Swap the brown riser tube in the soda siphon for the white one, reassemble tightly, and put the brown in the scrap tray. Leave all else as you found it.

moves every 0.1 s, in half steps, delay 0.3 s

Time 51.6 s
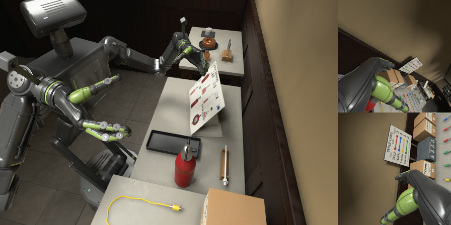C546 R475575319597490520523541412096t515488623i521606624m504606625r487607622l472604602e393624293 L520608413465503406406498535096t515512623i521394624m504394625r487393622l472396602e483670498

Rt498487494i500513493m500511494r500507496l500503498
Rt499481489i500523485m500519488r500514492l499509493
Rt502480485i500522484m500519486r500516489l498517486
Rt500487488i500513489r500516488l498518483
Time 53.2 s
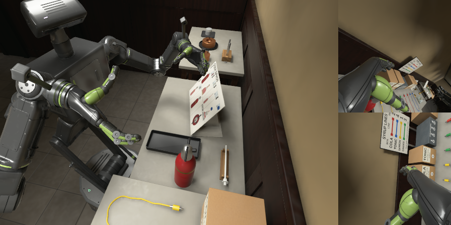C546 R481580328593484532535555424096t515464606i521630607m504631608r487631604l469625583e395628294 L520608413465503406406498535096t515512623i521394624m504394625r487393622l472396602e483670498

R517550600590450512500e518562516
R507546599600450519500e517570520
R495538594612450526500e513576525
R486528583624448534500e505582531 L497498500
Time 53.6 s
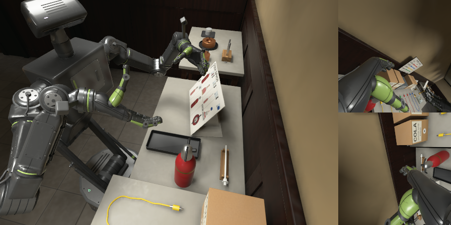C546 R487590348581466547549583475096t515464606i521630607m504631608r487631604l469625583e399637296 L520608413465503406406498535096t515512623i521394624m504394625r487393622l472396602e483670498

R480516565633450542500e498586536
R480510541641450549500e490590542
R481506515644450554500e485592548
R486506488647450557500e477592554
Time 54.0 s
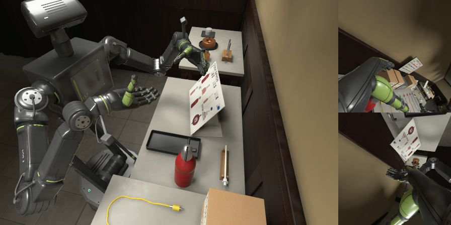C546 R486597366576445535523573565096t515464606i521630607m504631608r487631604l469625583e402653301 L520608413465503406406499535096t515512623i521394624m504394625r487393622l472396602e483670498

R495512464649452558500
R503526442650454556500
R509544426650456554500
R514566417648460549500
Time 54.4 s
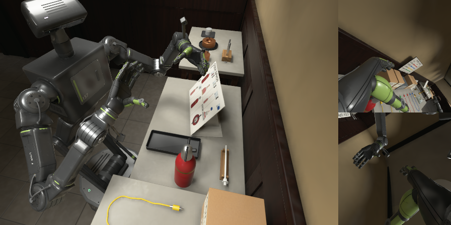C546 R484600366590458508480475595096t515464606i521630607m504631608r487631604l469625583e398672310 L520608413465503406406498535096t515512623i521394624m504394625r487393622l472396602e483670498

R515586412643468545500e448562572
R511606414637476540500e444548568
R506618423629482535500e443540565
R500626433621488531500e448534563
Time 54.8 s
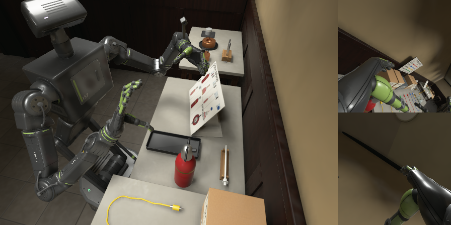C546 R487613350599490509489401510096t515464606i521630607m504631608r487631604l469625583e389688324 L520608413465503406406498535096t515512623i521394624m504394625r487393622l472396602e483670498

R494626447608496528500e451526556
R487622460595500525500e457518550
R482610471581502520500e460512542
R480594483566504518500e467508535
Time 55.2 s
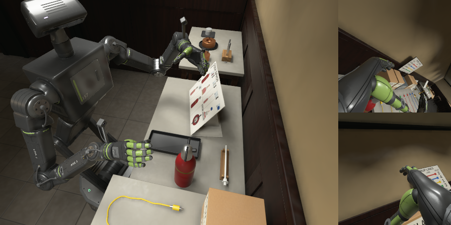C546 R488640335598503518516434427096t515464606i521630607m504631608r487631604l469625583e377697338 L520608413465503406406499535096t515512623i521394624m504394625r487393622l472396602e483670498

R482574490551506515500e476506527
R486552495536506510500e483504520
R490530496519504506500
hold
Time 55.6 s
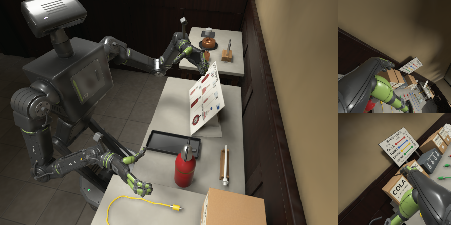C546 R484663330598507519519487403096t515464606i521630607m504631608r487631604l469625583e368700347 L520608413465503406406499535096t515512623i521394624m504394625r487393622l472396602e483670498

R497500500502500501500
hold
hold
hold
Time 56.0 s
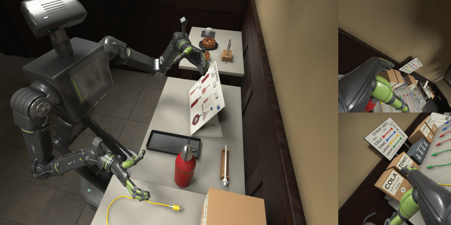C546 R483669329598509517517500401096t515464606i521630607m504631608r487631604l469625583e365701350 L520608413465503406406499535096t515512623i521394624m504394625r487393622l472396602e483670498

hold
hold
R496496499
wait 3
R505520518498496509500t500505505i500495505m500495505r500495505l501496505 L510518495511504491500t500490501i500510501m500511500r500511500l500508504
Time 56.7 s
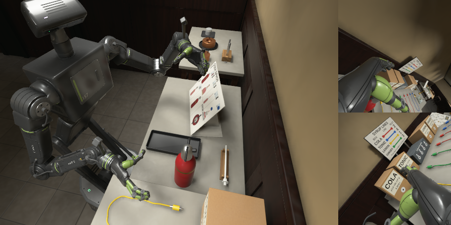C546 R483668330598509517517500401096t515464606i521630607m504631608r487631604l469625583e365700350 L520608413465503406406498535096t515512623i521394624m504394625r487393622l472396602e483670498

R514542536496492517500 L522538487521510482500t500489501i500512501m500512500r500512500l500509505
R520560550493488523500m500494504r500495504l501497504 L527546481525512477500t500487501i500514501m500512500r500512500
R525568559493486526500t501503502i500494504m500494504r500494504l501497504e512500495 L524544479525512477500t500488500i500511500m500512500r500512500l501507503
R534568559493486529500t501502502l501496504e526502491 L517542472527512478500t500496500i500501500m500501500r500506500l501506502
R539562553492488527500t500502502r500497503l501497503e540502490 L512538468528512477500t500484500i500507500m500504500r500506500l501507502
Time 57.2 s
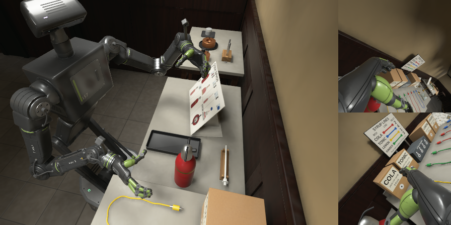C546 R484673333597515520520500402096t515467610i521626610m504627612r487627608l470622587e365701350 L523613412463513408408502538086t515504624i521403626m504402625r488402622l472402605e484669498

R542546540493488523500t500503502i500499501e550502488 L509536463528512477500t500497500i500501500m500501500r500504500l500505501
R540530524494490519500t500500499m500499500e550500488 L506534457527512475500t501484499i500509500m500507499
R525514511t500505503i500497502m500497501e533498492 L500530452527512475500t500503500i500502500m500504500r500502500
Rt500501500i500501500m501500500 L495526448527512475500t500492500i500504500
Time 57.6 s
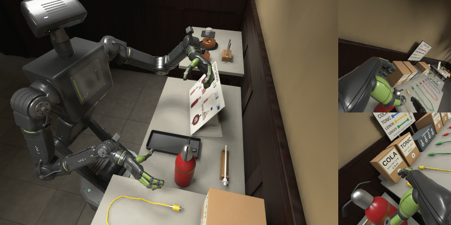C546 R491689346589535528530499405096t515471613i521621614m504622616r487622612l471618591e371701349 L527623406458537417412508548068t515494625i521411626m504409625r488412622l473410609e488665495

Rt500504503i500498501m500499501 L491522444527512475500t499507500i500498499m500501500
Rt500509504i500495502m500498501 L486520440528512477500i500498500m500501500
R497496500t500512506i500492503m500496501 L483518437527512478500i500498500
Rt500497498i500503499m500502499 L483518435525512477500t500503500
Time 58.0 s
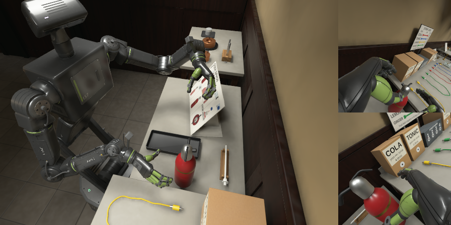C546 R497694349585544530534500406096t515474615i521619615m504620616r487622612l471618591e377701348 L529632397459559431419513558055t515486625i521417626m504415625r488415622l473413609e493659488

L483518435527512475500
L481518433527512475500
R497498500 L481520433527512475500
L481520436527512475500
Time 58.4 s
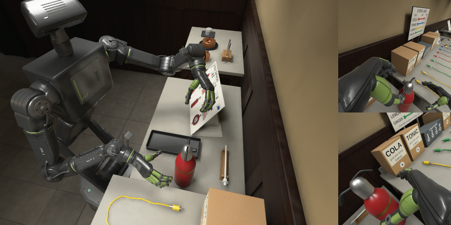C546 R496693349585543530534500406096t515482619i521615617m504618617r487622612l471618591e377701348 L526637384465578448427512568060t515490624i521415626m504416625r488415622l473413609e498653477

L482522439527512475500
L483524443525512477500
L484532451525512477500
L488540463525512477500
